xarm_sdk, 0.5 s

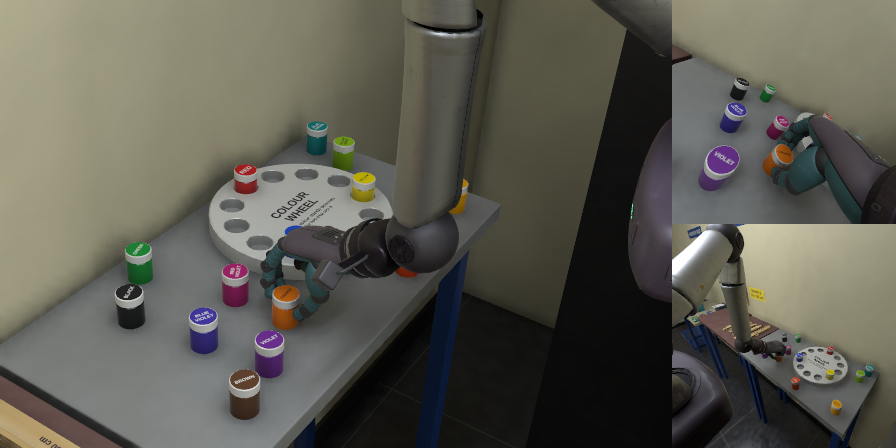R 521 99 898, 29 -1 -96, 88 -38 27, 29, tips 15 26 124, 23 70 125, 6 69 124, -10 40 61, -21 40 55. Camera 165 907 1612, 29 -78 -56, -92 -38 5
arm.set_servo_cartesian([520.5, 99.2, 897.6, 164.3, -5.7, 68.3])
arm.set_gripper_position(253)
arm.move_thumb(14.8, 25.6, 123.6)
arm.move_index(23.5, 69.5, 124.9)
arm.move_middle(6.4, 68.8, 124.2)
arm.move_ring(-9.9, 40.0, 61.4)
arm.move_little(-20.7, 39.7, 54.7)

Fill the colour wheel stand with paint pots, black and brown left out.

arm.set_servo_cartesian([539.5, 44.3, 965.9, 164.3, -5.7, 67.9])
arm.set_gripper_position(120)
arm.move_thumb(15.7, 36.1, 122.0)
arm.move_index(23.1, 62.3, 124.5)
arm.move_middle(6.4, 63.8, 123.8)
arm.move_ring(-9.8, 40.9, 56.7)
arm.move_little(-21.2, 40.7, 51.6)
